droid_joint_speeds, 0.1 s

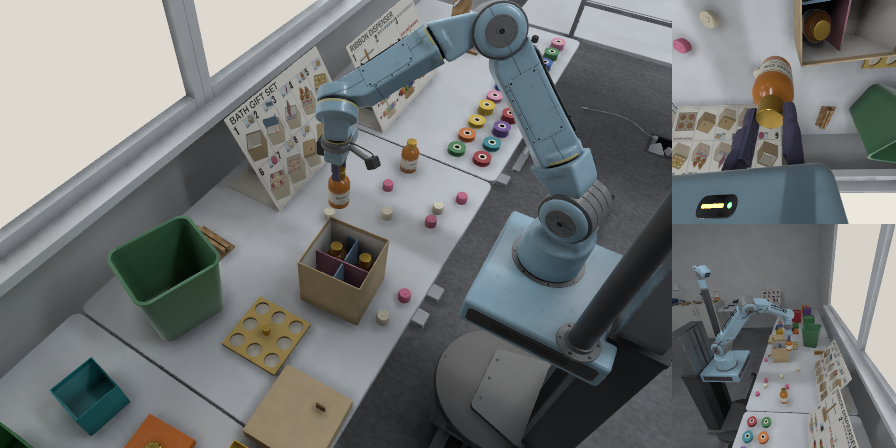R joints 13 37 46 98 -50 69 15, 549 162 273, 0 0 -100, -18 98 0, 27. Torso joints 584. Base. Camera 101 884 1093, 34 -55 -76, -85 -53 1

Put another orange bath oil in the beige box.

[-0.42, -0.10, 0.03, -0.19, 0.04, 0.29, 0.19, 0.99, -0.019, 0.000, 0.000, 0.00]
